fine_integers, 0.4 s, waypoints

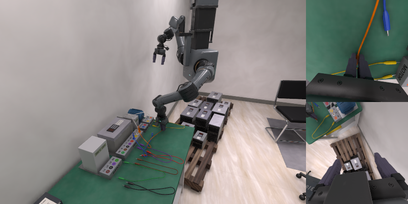R 312 -186 483, 18 5 -98, 61 -79 7, 94. L 361 243 28, -13 -14 -98, 65 -76 2, 10. Base. Camera 605 1297 817, -14 -88 -45, -99 17 -2
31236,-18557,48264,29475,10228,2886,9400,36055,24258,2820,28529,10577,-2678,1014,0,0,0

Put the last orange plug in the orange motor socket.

31258,-18516,48271,29478,10228,2890,9400,43042,27586,15201,28549,6435,1024,0,7,7,1
